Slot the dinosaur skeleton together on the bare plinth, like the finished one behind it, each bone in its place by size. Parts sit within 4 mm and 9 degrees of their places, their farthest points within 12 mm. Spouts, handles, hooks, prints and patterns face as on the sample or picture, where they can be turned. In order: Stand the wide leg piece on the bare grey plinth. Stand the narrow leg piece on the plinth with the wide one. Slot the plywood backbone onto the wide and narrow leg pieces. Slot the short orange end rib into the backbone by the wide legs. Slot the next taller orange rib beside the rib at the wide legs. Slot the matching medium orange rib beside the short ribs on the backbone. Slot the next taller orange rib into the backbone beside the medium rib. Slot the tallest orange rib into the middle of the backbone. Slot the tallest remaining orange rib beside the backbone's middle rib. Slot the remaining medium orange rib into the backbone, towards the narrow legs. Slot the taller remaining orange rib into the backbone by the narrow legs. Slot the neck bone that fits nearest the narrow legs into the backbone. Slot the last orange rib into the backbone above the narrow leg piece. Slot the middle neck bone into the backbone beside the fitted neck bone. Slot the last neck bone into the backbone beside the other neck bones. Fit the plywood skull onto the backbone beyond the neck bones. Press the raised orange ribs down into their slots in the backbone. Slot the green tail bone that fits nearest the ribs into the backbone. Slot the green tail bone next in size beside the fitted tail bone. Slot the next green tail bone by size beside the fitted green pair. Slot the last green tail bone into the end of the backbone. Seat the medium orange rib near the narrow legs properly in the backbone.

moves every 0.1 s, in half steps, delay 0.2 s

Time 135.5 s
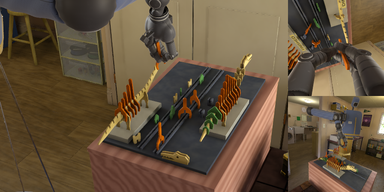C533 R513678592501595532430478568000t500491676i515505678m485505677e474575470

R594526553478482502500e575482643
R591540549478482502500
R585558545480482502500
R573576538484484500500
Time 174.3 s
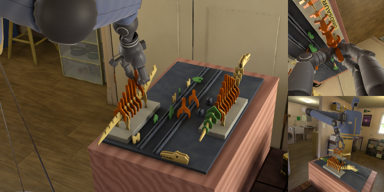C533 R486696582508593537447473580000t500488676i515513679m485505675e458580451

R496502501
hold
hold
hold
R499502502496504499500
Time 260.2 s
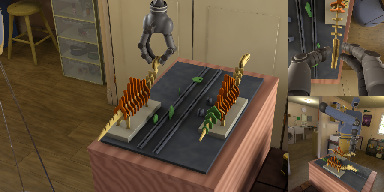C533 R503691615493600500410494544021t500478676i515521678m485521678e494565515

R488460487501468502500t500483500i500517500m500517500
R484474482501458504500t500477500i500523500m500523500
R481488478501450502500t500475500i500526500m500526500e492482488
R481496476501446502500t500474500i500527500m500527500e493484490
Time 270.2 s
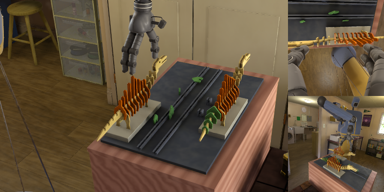C533 R490684595493599487445486417141t500417676i515581678m485580678e490551510

R495506497503500497500t500499500i500502500m500502500
R493504498
R493504498t500497500i500502500m500503499
R494506500m500502500
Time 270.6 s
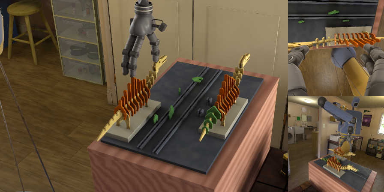C533 R490687594494599488445486417144t500416676i515585677m485582678e490553508

R496506499502498499500i500499501
R496504499i500497502
R495504497i500495502
R496504499t500501501i500493503
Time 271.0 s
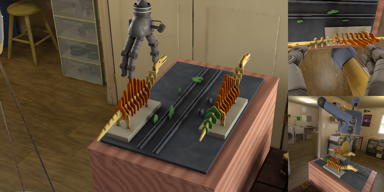C533 R489687594493599488446486417150t500414676i515589676m485584678e490553508

Rt500502501i500492503
Rt500503501i500492503
Rt500503501i500491503
Ri500490503
R499506504t500504502
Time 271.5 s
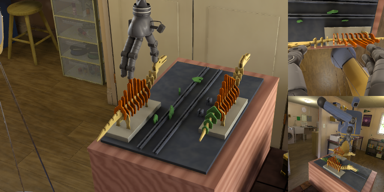C533 R489687594494599488446486417151t500413676i515588677m485584678e490553508

R500508508i500490504
R500510508504500499500t500503501i500490504
R500512506i500489504
hold
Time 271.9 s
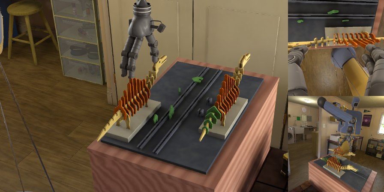C533 R489687594494599488446487417147t500416678i515587677m485584678e490553508

Rt500499499i500487504
Rt500498499i500486504
R497512503504500499500t500497499i500486504
Ri500486504
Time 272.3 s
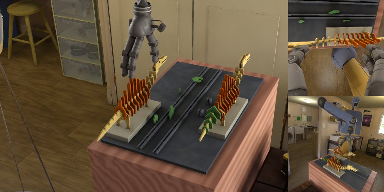C533 R490687595494599488446487417146t500417677i515587677m485584678e490553509

Rt500496499i500486504
R497516503504500499500
R497518503502500499500t500496499
Ri500486504
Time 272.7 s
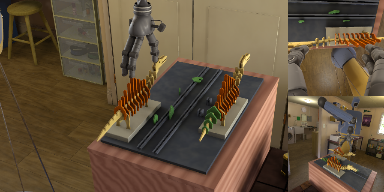C533 R490687595494599487446486417146t500416677i515585677m485584678e491553510

hold
hold
R496506501i500485505
R496498501
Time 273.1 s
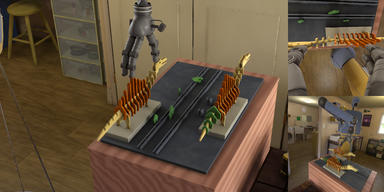C533 R490687595494599486446485417149t500413676i515585677m485584678e491553511

R496490501t500501501
R496482499t500505501i500491502m500496500
R493480496t500507502i500499500m500496501
R490478488t500514504i500498500m500490503
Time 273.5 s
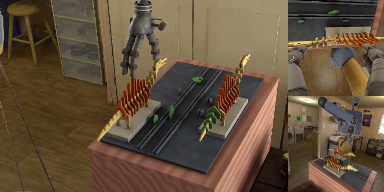C533 R490685595493599487446485417142t500414677i515574681m485583678e490552510

R481482470506500498500t500521504i500491501m500485503e479494446
R470488452506500498500t500498498i500506497m500502498e471498425
R461502436505500496500t500496498i500504498m500502499e465510414
R460518432505500496500t500488496i500510497m500509497e464524410
